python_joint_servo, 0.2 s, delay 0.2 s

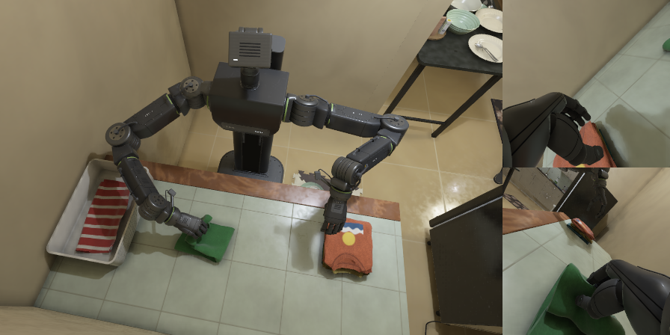R joints 78 47 -82 94 120 -50 -51, 526 -85 911, 3 27 -96, 13 95 28, 1, tips 17 36 103, 19 53 107, 3 48 106, -11 40 102, -23 41 92. L joints 115 87 -98 128 75 -71 42, 453 332 1022, 8 0 -100, -100 4 -8, 40, tips 13 -13 105, 18 -66 105, 3 -66 105, -10 -66 102, -23 -68 92. Torso joints 645. Base. Camera 760 122 1909, -46 -7 -89, -18 98 2
right.servo_j([1.359, 0.828, -1.428, 1.638, 2.099, -0.870, -0.894])
right.gripper.move(0.001)
right.move_thumb(0.017, 0.036, 0.103)
right.move_index(0.019, 0.053, 0.107)
right.move_middle(0.003, 0.048, 0.106)
right.move_ring(-0.011, 0.040, 0.102)
right.move_little(-0.023, 0.041, 0.092)
left.servo_j([2.009, 1.526, -1.705, 2.237, 1.301, -1.233, 0.725])
left.gripper.move(0.040)
left.move_thumb(0.013, -0.013, 0.105)
left.move_index(0.018, -0.066, 0.105)
left.move_middle(0.003, -0.066, 0.105)
left.move_ring(-0.010, -0.066, 0.102)
left.move_little(-0.023, -0.068, 0.092)
torso.move(0.645)
base.move(0.000, 0.000, 0.000)

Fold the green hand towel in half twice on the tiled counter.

right.servo_j([1.368, 0.789, -1.433, 1.630, 2.077, -0.855, -0.857])
right.gripper.move(0.000)
right.move_thumb(0.018, 0.066, 0.085)
right.move_index(0.016, 0.026, 0.095)
right.move_middle(0.004, 0.035, 0.099)
left.gripper.move(0.041)
left.move_thumb(0.013, -0.012, 0.105)
left.move_index(0.018, -0.066, 0.106)
left.move_middle(0.004, -0.066, 0.105)
left.move_little(-0.023, -0.069, 0.092)
